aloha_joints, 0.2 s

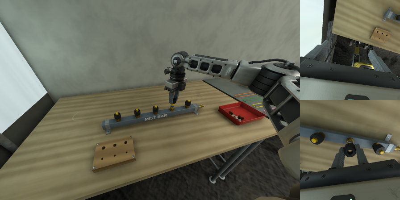R joints 97 52 -93 85 -86 92 -167, 500 -304 108, 0 0 -100, 34 -94 0, 30. L joints -17 137 42 86 135 -105 28, 380 299 373, 0 0 -100, 0 -100 0, 110. Torso joints 375. Base. Head -20 34. Camera 123 -30 417, 77 -28 -57, -34 -94 0
[-0.299, 2.392, 0.741, 1.508, 2.360, -1.839, 0.488, 1.00, 1.696, 0.908, -1.631, 1.486, -1.497, 1.611, -2.906, 0.27, 0.375, 0.000, 0.000, 0.000, -0.352, 0.602]

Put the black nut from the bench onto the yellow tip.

[-0.299, 2.392, 0.741, 1.508, 2.360, -1.839, 0.488, 1.00, 1.686, 0.909, -1.633, 1.488, -1.502, 1.601, -2.905, 0.19, 0.375, 0.000, 0.000, 0.000, -0.351, 0.602]
